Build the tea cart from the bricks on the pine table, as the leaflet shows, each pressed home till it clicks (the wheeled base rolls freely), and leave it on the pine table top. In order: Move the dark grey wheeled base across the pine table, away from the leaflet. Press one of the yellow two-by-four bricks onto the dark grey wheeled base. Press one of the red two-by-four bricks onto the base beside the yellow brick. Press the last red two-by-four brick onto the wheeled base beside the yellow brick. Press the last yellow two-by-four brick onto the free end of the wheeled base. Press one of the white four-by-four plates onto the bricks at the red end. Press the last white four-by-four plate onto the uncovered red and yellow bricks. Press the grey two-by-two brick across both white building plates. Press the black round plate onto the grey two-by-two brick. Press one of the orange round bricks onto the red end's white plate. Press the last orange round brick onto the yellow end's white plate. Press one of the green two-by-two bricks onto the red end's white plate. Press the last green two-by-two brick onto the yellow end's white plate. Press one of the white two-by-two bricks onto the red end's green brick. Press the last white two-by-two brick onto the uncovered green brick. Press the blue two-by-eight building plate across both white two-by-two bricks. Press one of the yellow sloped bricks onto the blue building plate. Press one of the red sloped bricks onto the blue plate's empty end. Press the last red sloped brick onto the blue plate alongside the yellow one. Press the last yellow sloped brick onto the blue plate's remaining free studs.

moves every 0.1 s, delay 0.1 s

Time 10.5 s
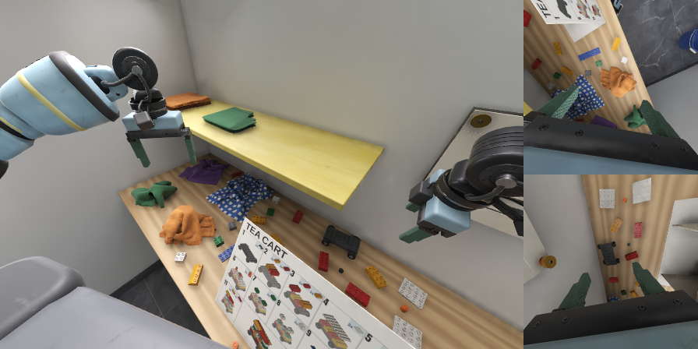C537 R586584314505595531444528422075e633537242 L440562349501600500401501489110e383533303 E517537

R504552503505495505500
R502553506504495504500e504521491
R501551509502495502500
R500551511501494501500
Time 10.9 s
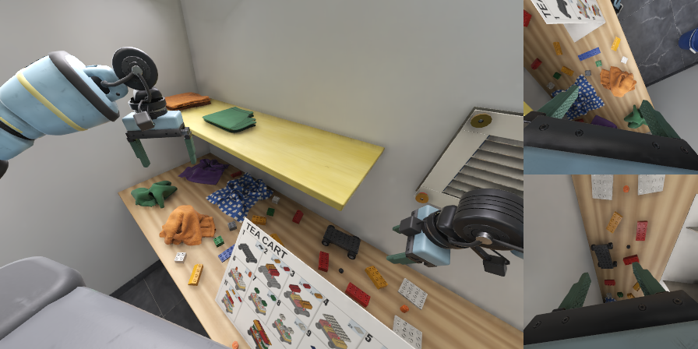C537 R587606316496593537447530420075e637548235 L440562349501600500401501489110e383533303 E517537

R497550517500495500500
R494546523499497499500
R490539531498499497500
R488532538496501496500e472512544
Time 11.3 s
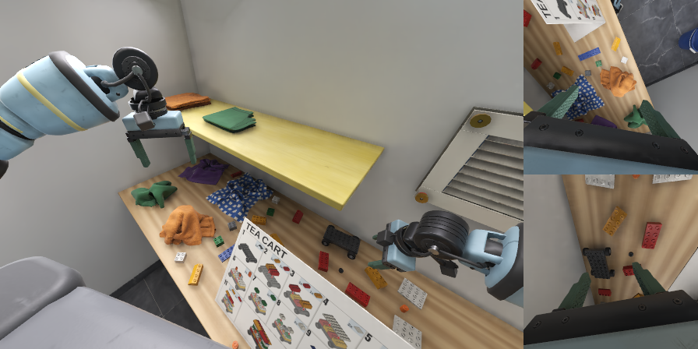C537 R586627324495593536453529417075e633558241 L440562349500600500401500489110e383533303 E517537

R487528542495503495500
R487525543494506494500
R490525539492508493500
R494524535491508492500
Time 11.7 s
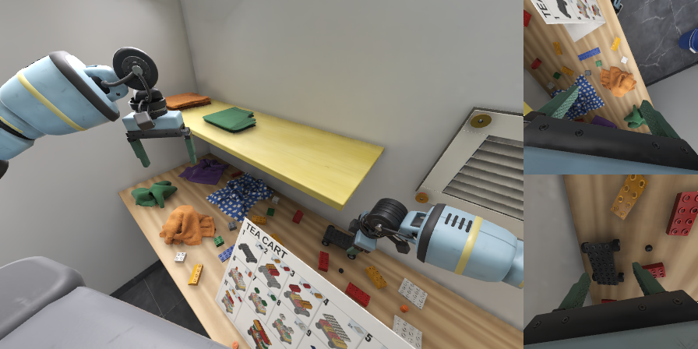C537 R580639342504596528450526417075e619563261 L440562349500600500401500489110e383533303 E517537

R497522523493506493500
R498517510
R501509502
R501504500500501500500
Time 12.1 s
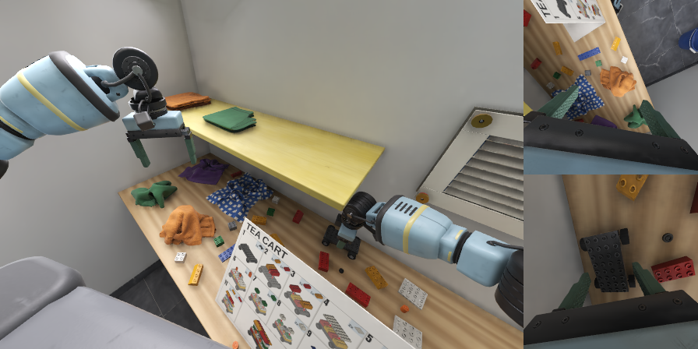C537 R579648350512597519446523419075e603568273 L440562349500600500401500489110e383533303 E517537

hold
hold
hold
hold
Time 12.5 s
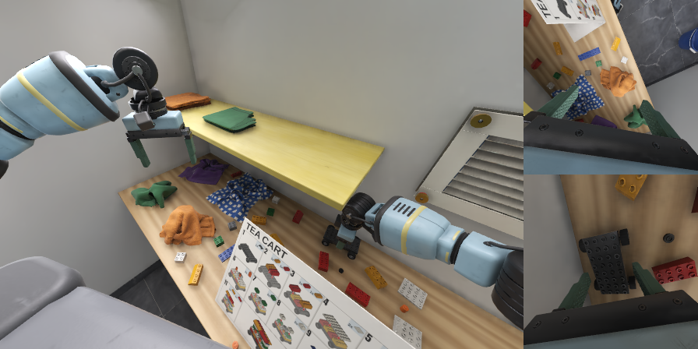C537 R579648350512597519445522419075e602569273 L440562349501600500401500489110e383533303 E517537

hold
R502502503
R502506505500499499500
R502511505
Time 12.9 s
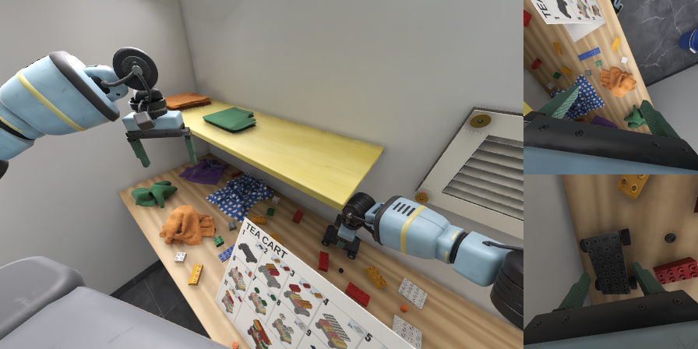C537 R580649351513597519445523419075e602569274 L440562349500600500401500489110e383533303 E517537

R502513504
R503513503
R501513502
R501510502
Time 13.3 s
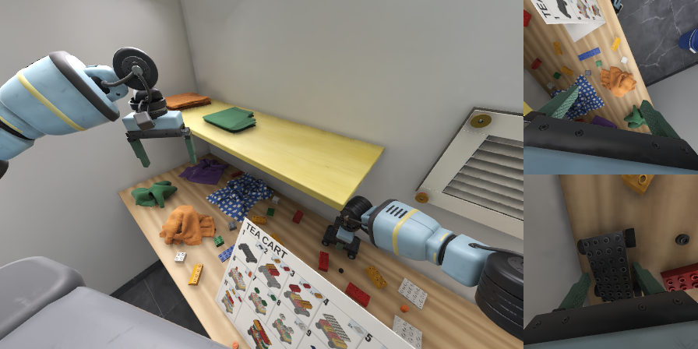C537 R580654352513597519446523419075e598572274 L440562349500600500401500489110e383533303 E517537

R501506501
R501503501
hold
hold
